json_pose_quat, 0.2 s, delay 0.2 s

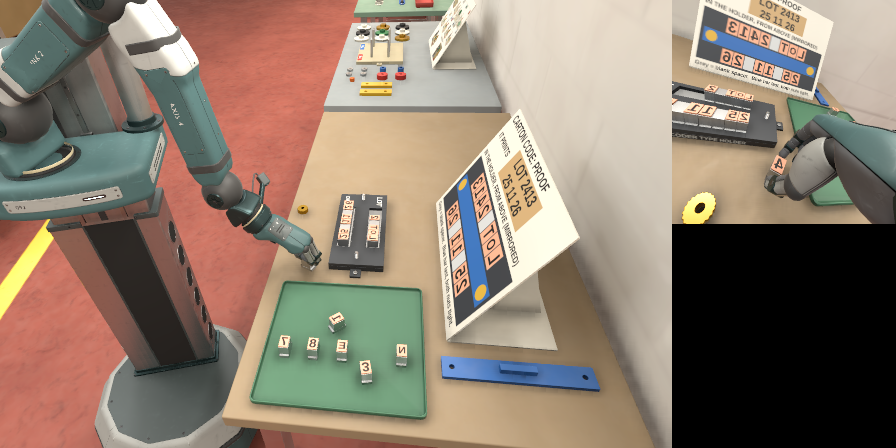R 209 486 31, -24 24 -94, 70 72 0, 18, tips 16 24 124, 15 70 125, 6 44 74. Base. Camera 885 461 671, -77 11 -63, 18 98 -5
{"arm": {"position": [0.209, 0.486, 0.031], "rotation": [0.157, -0.371, -0.913, -0.066], "gripper": 0.018, "thumb": [0.016, 0.024, 0.124], "index": [0.015, 0.070, 0.125], "middle": [0.006, 0.044, 0.074]}, "base": [0.000, 0.000, 0.000]}

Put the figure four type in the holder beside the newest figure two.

{"arm": {"position": [0.209, 0.486, 0.029], "rotation": [0.155, -0.370, -0.914, -0.063], "gripper": 0.007, "thumb": [0.016, 0.031, 0.124], "index": [0.015, 0.065, 0.125]}}
